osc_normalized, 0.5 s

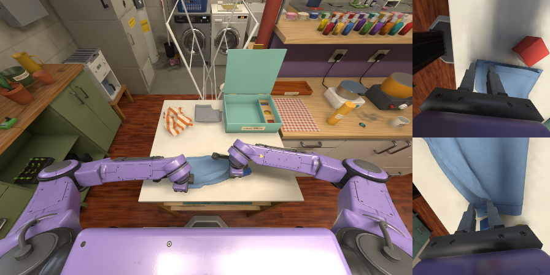R 359 -121 25, 2 0 -100, 100 -7 2, 28. L 302 94 23, 2 0 -100, 100 -7 2, 28. Base. Head 0 55. Camera 123 0 651, 57 0 -82, 0 -100 0

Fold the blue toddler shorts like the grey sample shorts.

[-0.121, 0.005, 0.005, 0.000, 0.140, 0.000, 0.40, -0.115, 0.009, 0.013, 0.000, 0.136, -0.001, 0.40, 0.000, 0.000, 0.000, 0.000, 0.000]
